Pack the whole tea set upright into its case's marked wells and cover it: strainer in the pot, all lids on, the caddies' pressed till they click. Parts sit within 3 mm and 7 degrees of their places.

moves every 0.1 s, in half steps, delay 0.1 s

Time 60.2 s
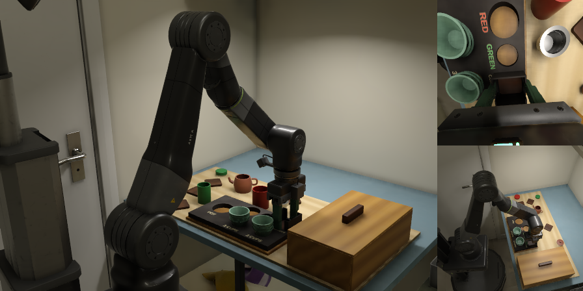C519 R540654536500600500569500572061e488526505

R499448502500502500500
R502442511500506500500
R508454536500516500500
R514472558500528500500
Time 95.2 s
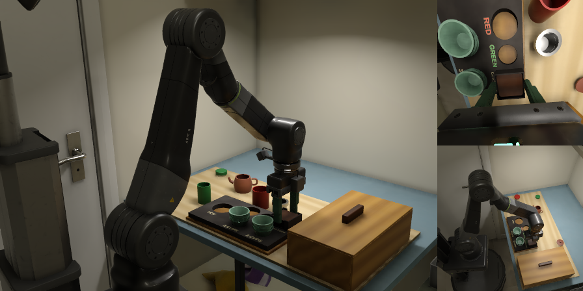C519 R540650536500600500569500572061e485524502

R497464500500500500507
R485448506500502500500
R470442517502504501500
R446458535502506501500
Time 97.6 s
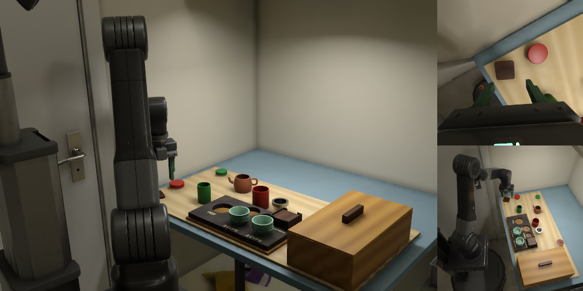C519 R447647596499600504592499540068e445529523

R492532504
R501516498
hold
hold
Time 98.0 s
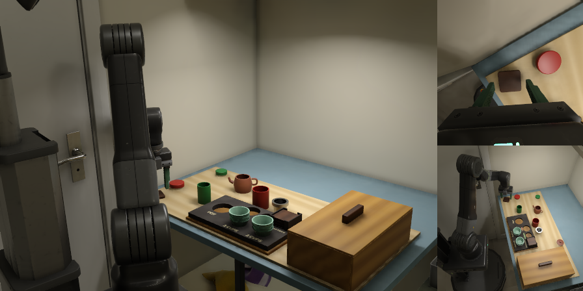C519 R444655599498600505592500539068e443533528

hold
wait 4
R501512496
R501522496
R500520497
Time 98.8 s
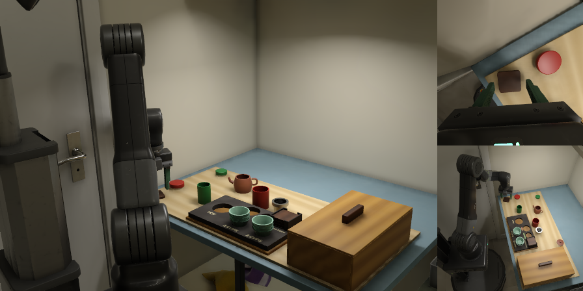C519 R444656598498600505592500539068e443533529

R498512499500500500480
R500506497
R502500497
hold
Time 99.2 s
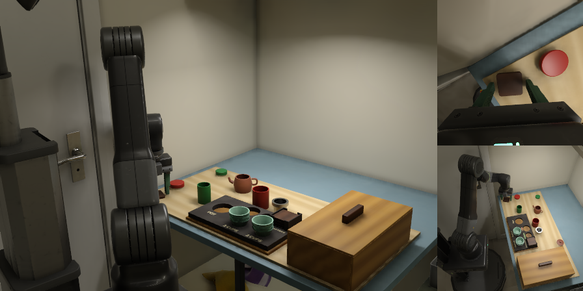C519 R444659598498600505592500539068e442534531

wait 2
R500498497500500500493
hold
R501498498502500501504
hold
R501500498500500500500
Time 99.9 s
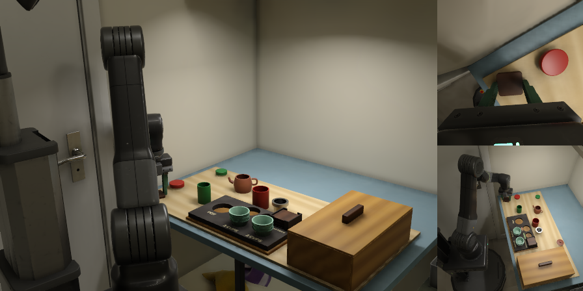C519 R444659598498600505592500539053e443534530

R501490498
R502474497
R514454488500498500500
R534436475500496500500
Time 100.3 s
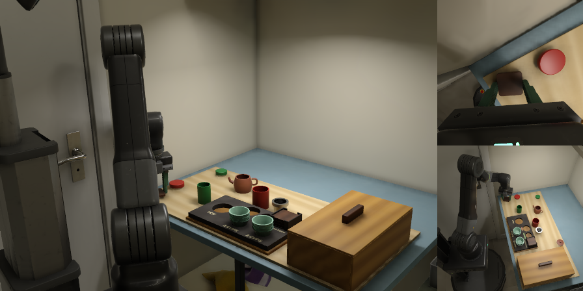C519 R445657598498600505592500539053e443533529

R553432463500494500500
R571444453498492499500
R580460448497490498500
R583470443498490496500
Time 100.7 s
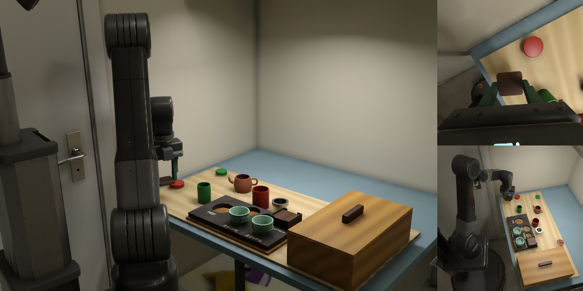C519 R456644591498600505590500543053e449526517

R585478441500490497500
R586484440500490497500
R587490441498490496500
R587492441498490496500
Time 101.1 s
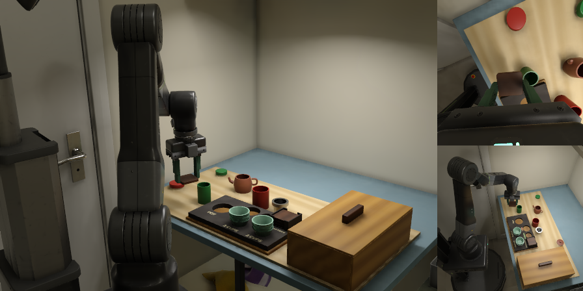C519 R474638579499600504587499550053e456521507

R589494439498490496500
R589498439499490494500
R587500441499488494500
R587500441498488496500
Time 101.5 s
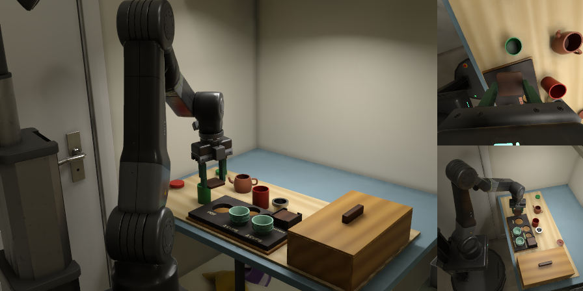C519 R494637566501600504582497557053e462519500

R587500441500490497500
R587500441501490496500
R589500439499490494500
R589500439498490496500
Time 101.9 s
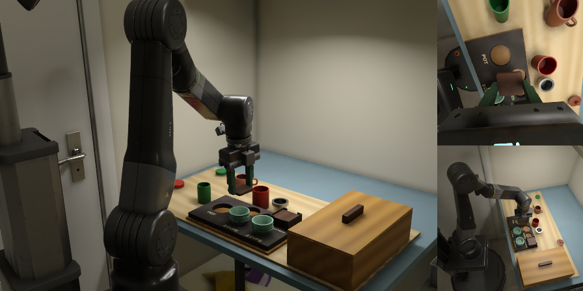C519 R513637553503600504577495564053e467519496

R589500442498490496500
R588500444499490494500
R576504450499490494500
R556512462
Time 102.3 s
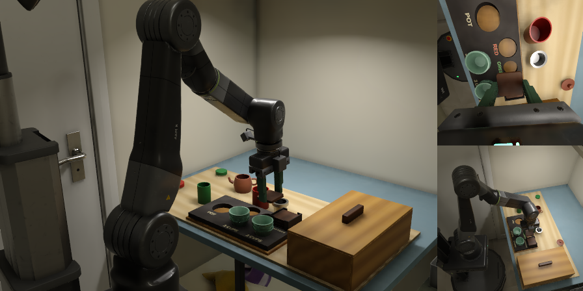C519 R533637541505600504572493569053e474519494

R533522480500496497500
R513528492500498497500
R502522497
hold
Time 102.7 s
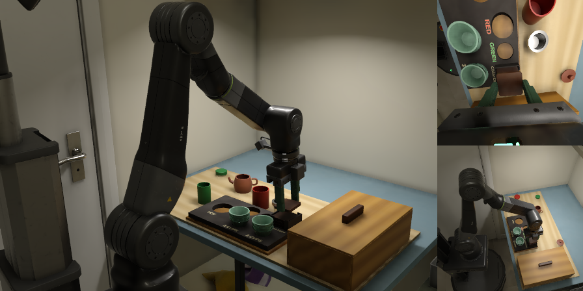C519 R541642535507600504569492572053e480521496

hold
hold
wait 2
R497500500
hold
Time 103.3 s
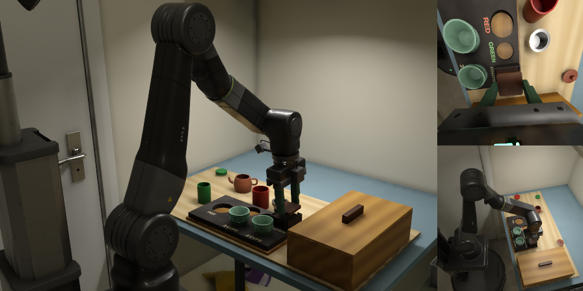C519 R541643535507600504569492572053e480521497

hold
R498498499
hold
R498500499
R498508499
R497516498498500499500
R493514500
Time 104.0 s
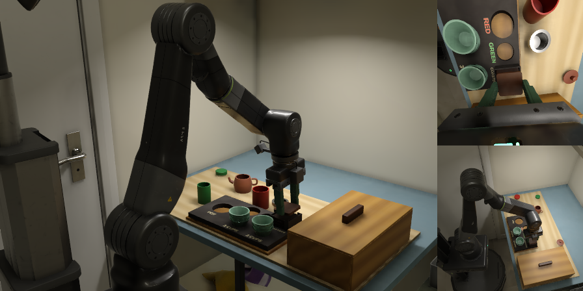C519 R541644536507600504569492572053e480522497

R490508500
R493504500499500504500
R497504498500500510500
R498506499502500514500
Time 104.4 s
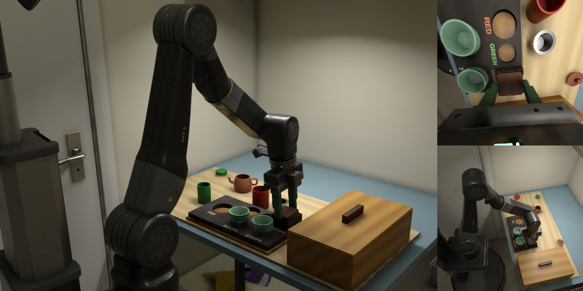C519 R540646535507600503569493572053e481522499

R501506498501500516510
R501504498500500510508
R500500500
hold
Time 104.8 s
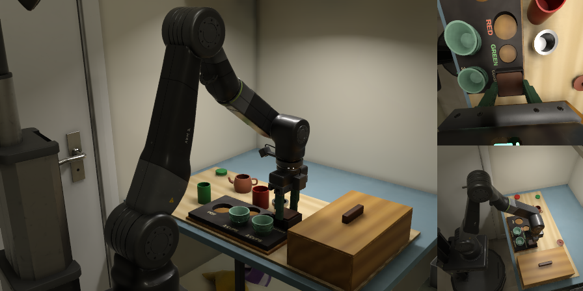C519 R540648535497600503569500572059e485524500

hold
hold
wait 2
R499482502
R494466511500498500515
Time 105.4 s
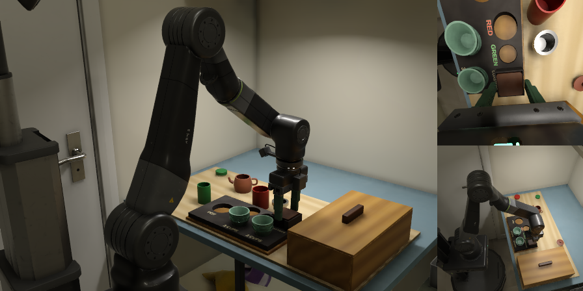C519 R540647536497600503569500572061e485524500

R485454536500490500500
R476452565498482499500
R468466586498476499500
R465484596500474500500
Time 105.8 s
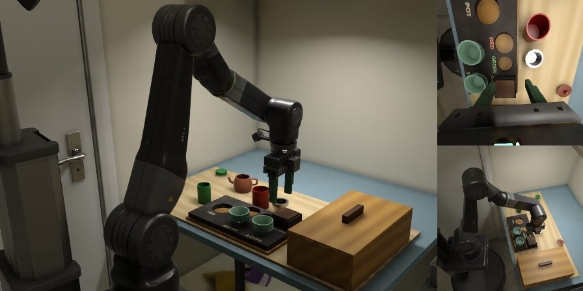C519 R536638546497600502562500578075e480522499

R465496599500474500500
R465498599500472500500
R464500601501472498500
R464500601501474498500
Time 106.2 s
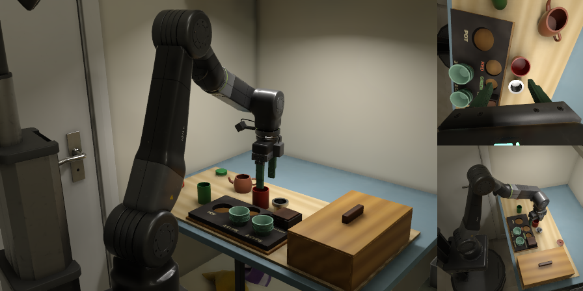C519 R527637571498600501542500591076e478526512

R465498599501474498500
R466498597501472498500
R465502599501472498500
R466508595500474500500
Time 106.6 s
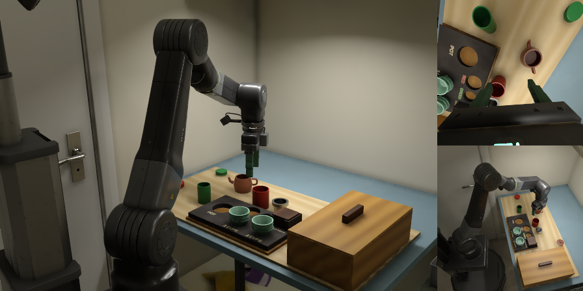C519 R520637591499600500525500597076e477531522

R472520577501480498500
R481530556501486498500
R489532527501492498500
R498528506
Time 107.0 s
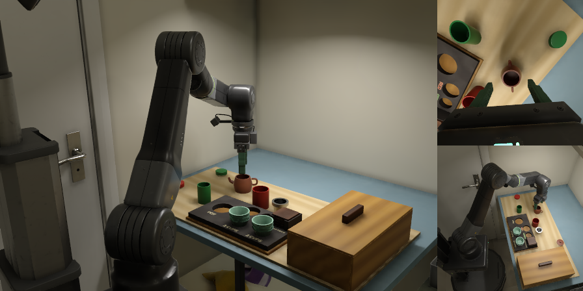C519 R515643607500600499510501599076e475539536

R500514497
R500504497502500501500
hold
hold
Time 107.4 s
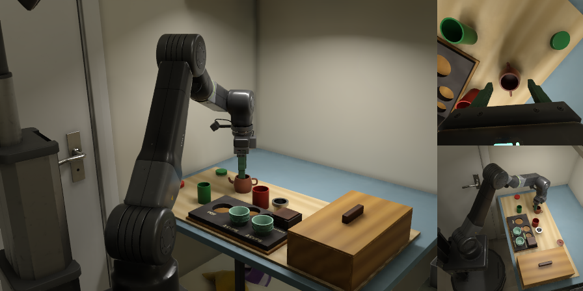C519 R515645607500600500510500599076e476540536

hold
hold
R501496496
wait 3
R498516496
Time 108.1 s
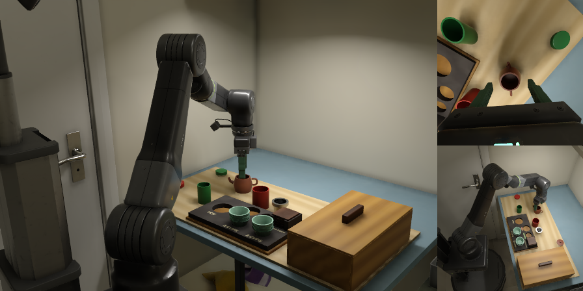C519 R515645606500600500510500599076e476540536

R498536496
R500544497
R500538497
R500524497
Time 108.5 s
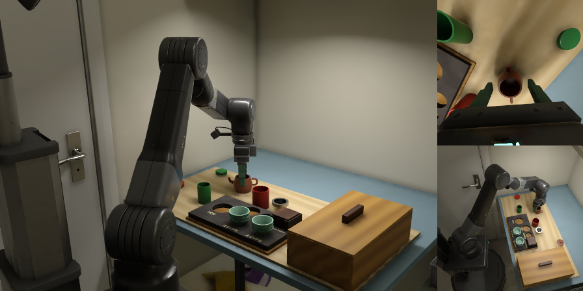C519 R515653606500600500510500599076e477542539

R500510497500502500479
R500504497
R500502497
hold
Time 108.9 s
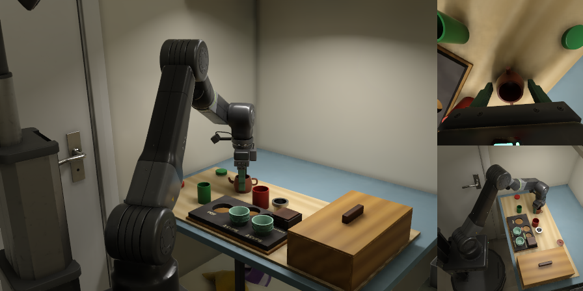C519 R515656606500600500511500599076e477544540

hold
hold
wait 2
R499484494500500500490
R497468490500502500500
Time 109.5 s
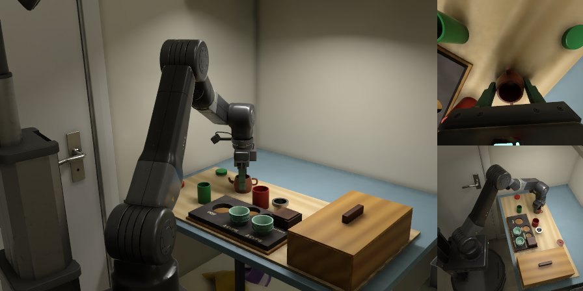C519 R515655606500600500511500599061e477544540

R489452474501510498500
R481442456500518500500
R474450438500526500500
R473468427500532500500
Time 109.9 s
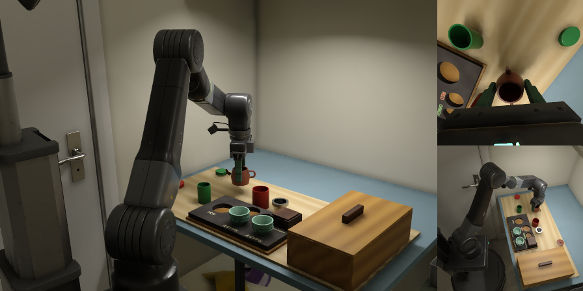C519 R511644597500600500524500597061e473534529

R469484421500534500500
R468492420499534502500
R468496420499534502500
R468496420500534500500
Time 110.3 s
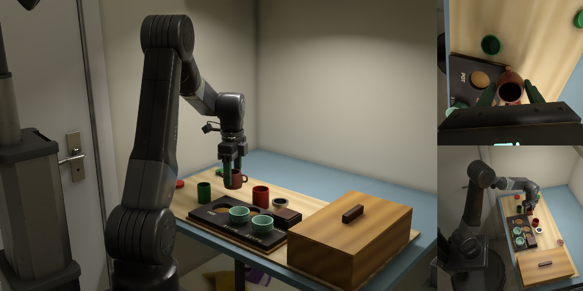C519 R505642580500600500549500587061e469526516

R469496421500532500500
R470500427500530500500
R478510443500524500500
R487518465499516502500
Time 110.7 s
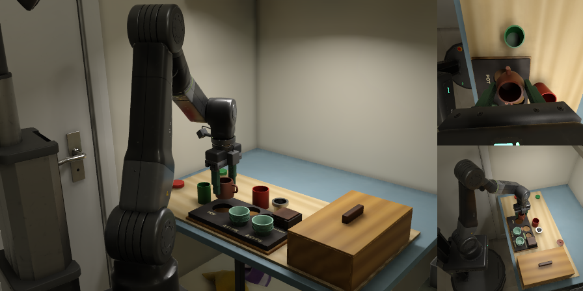C519 R499643565500600501567499574061e465521506

R493522482
R499522494
R500514497
hold
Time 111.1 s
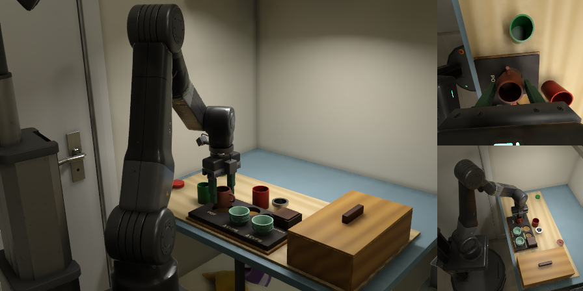C519 R498647563499600500569500572061e466522507

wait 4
R500498500
hold
R500500500
hold
hold
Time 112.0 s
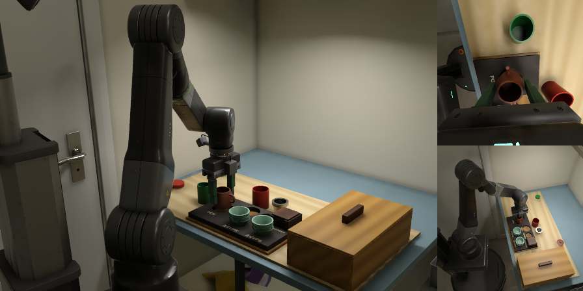C519 R498648563499600500569500572061e466522508

R501502498500502500500
R501508498
R498514499
R498516499
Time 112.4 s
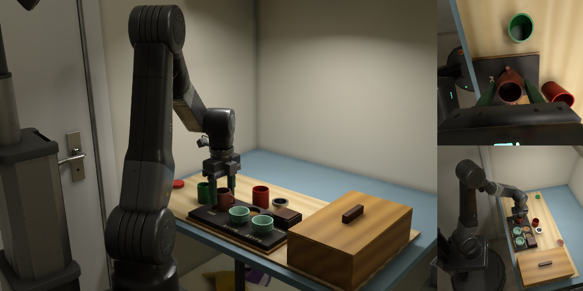C519 R498649563499600500570500572061e466523509

R500518497
R501520498501500498510
R500514497501500498508
R498504499500500500500
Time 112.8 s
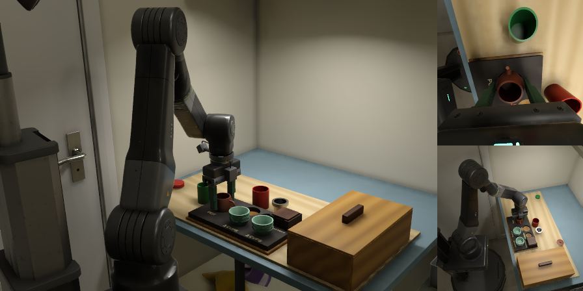C519 R498653563500600500570500572061e467524512

hold
hold
hold
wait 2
R500482497
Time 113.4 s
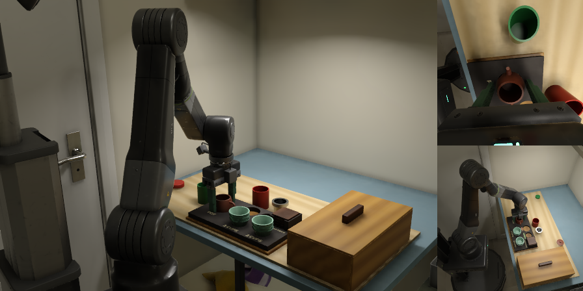C519 R498654563500600500570500572069e467524512

R501462498
R507440498
R518428499500502500494
R548442499500504500500
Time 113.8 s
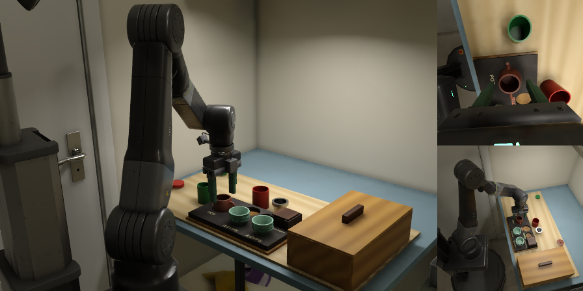C519 R499644563500600500570500572069e465522507

R581466499500504500500
R600486500500506500500
R606498500500506500500
R607508498498506499500
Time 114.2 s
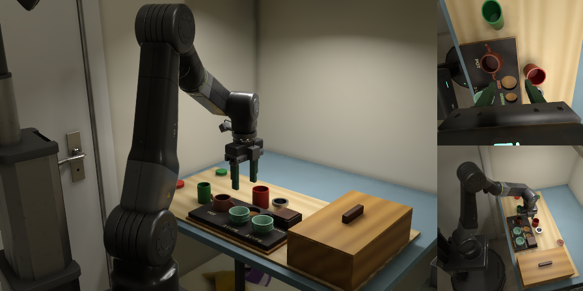C519 R517637564499600500573500569063e471522505

R603516500500506497500
R586528500501504498500
R561538499501504498500
R531538499
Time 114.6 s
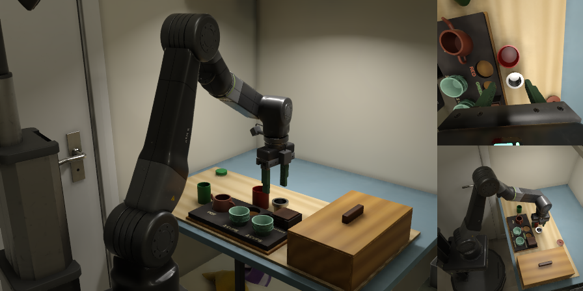C519 R538642564499600500575500566063e483527512

R508530499
R498516499
hold
hold
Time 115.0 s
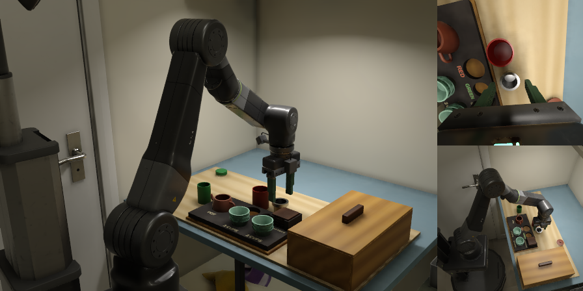C519 R540648564500600500576500565063e487530516

hold
hold
R497512498
R497524498
R498522499
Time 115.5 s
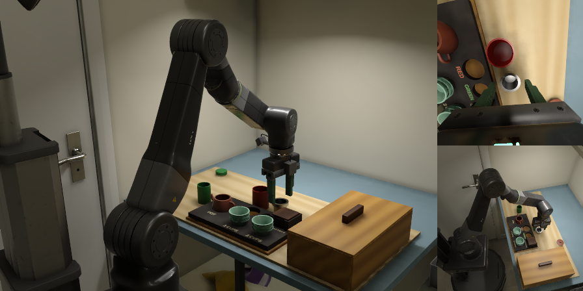C519 R540650564500600500576500565063e487531516

R498510499500500500480
R498504499
hold
hold
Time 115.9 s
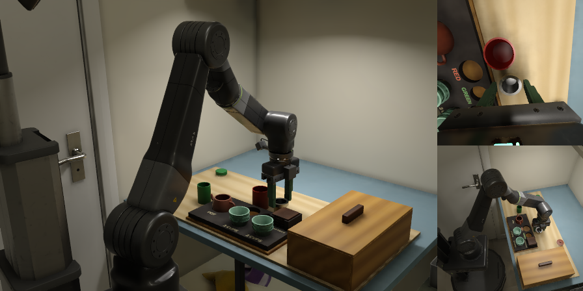C519 R540653564500600500576500565048e488532518

hold
hold
R498500499500500500493
R498500499500500500504
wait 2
R498482499
R497462498
R487432498
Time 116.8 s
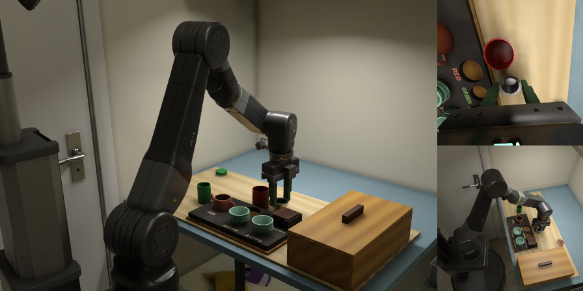C519 R540651564500600500576500565048e488532518

R472414497
R448416496
R427430497
R408456498
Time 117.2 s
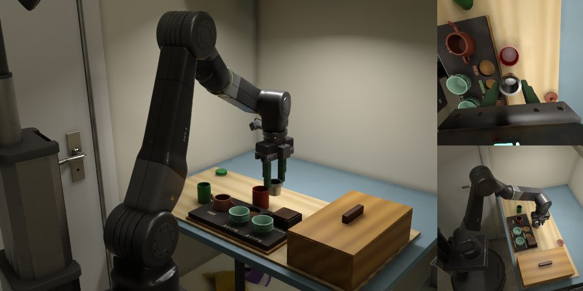C519 R533635564500600500576500565048e479525509

R397478497
R392494496
R395502496
R414514498
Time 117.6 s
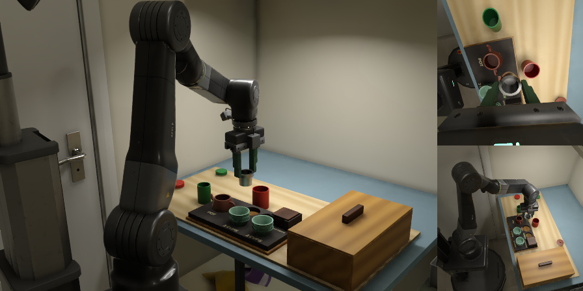C519 R509629563501600500576500565048e465519498

R440526500
R470532500
R491528498
R500516497
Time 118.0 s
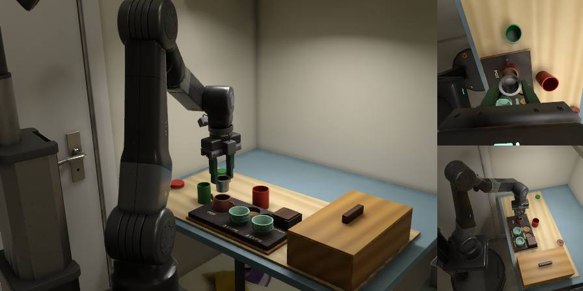C519 R498634563500600500576500565048e463519498

hold
R500500500
hold
hold
R501504498
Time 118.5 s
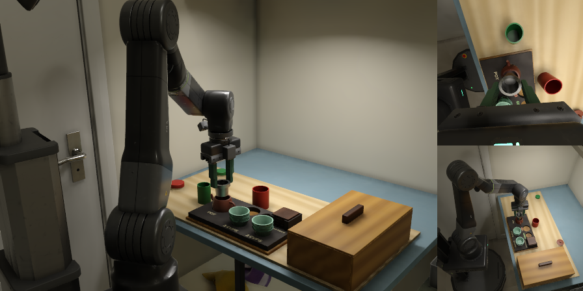C519 R498636563500600500576500565048e463519500

R501510498
R500514500
R500516500
R500528497
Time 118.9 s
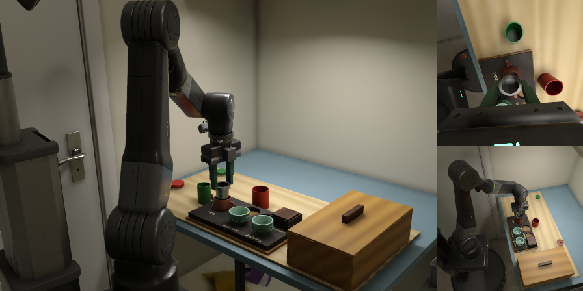C519 R498638563500600500576500565048e464520501

R500538497
R501530498
R501516498500498500510
R500506497500498500508
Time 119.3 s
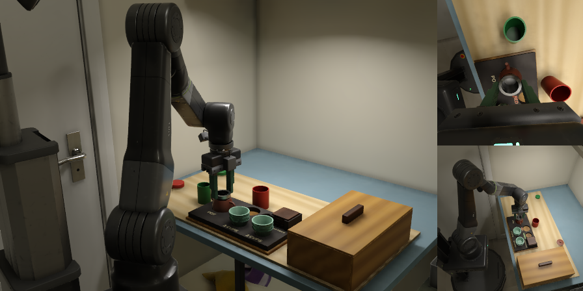C519 R498645563500600500576500565048e465522506

hold
hold
hold
hold
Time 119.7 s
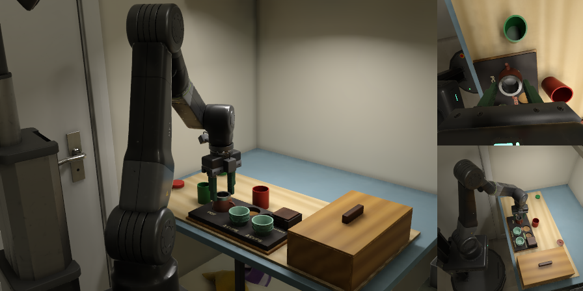C519 R498646563500600500575500566056e465522506

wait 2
R501482498
R508464499500500500478
R533454500
R560454500
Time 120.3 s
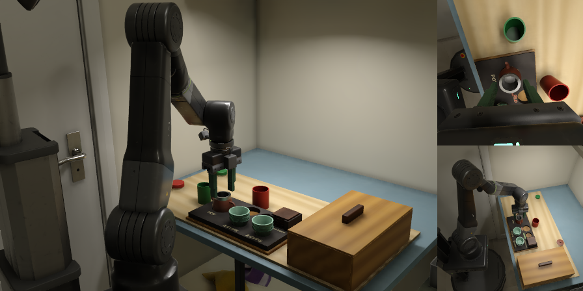C519 R499641563500600500575500566056e465521503

R584470501
R599488502
R604500501
R606502500
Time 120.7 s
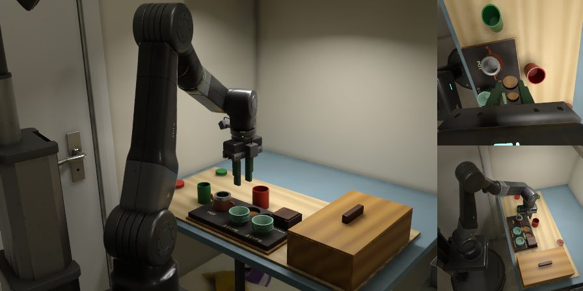C519 R516635564499600500575501566034e471522505

R604502501
R604504501
R604506501501500498500
R603506500
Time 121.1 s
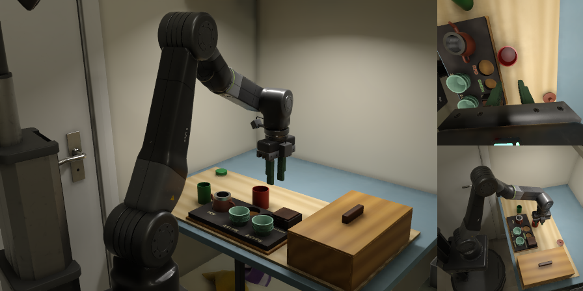C519 R539636565499600500575501566034e483527511

R603508500
R603512500
R602518502
R597524501
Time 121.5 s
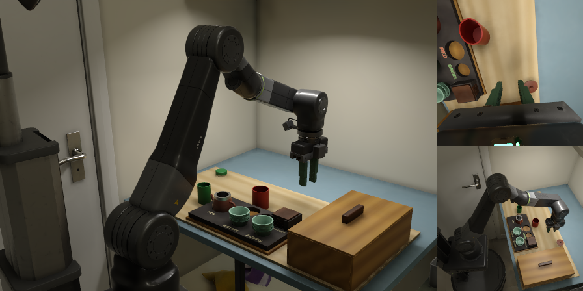C519 R563639566499600500575501566034e497535517

R578536499
R556544499
R528540499
R508530499
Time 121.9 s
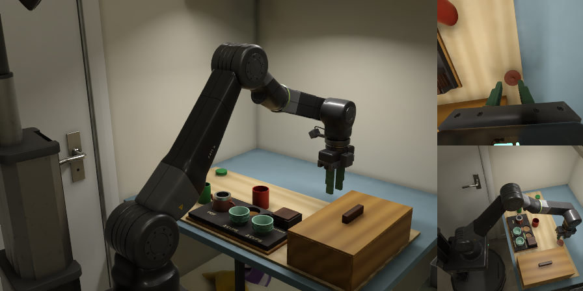C519 R581648566499600500575501566034e512547523

R498516499
hold
hold
hold
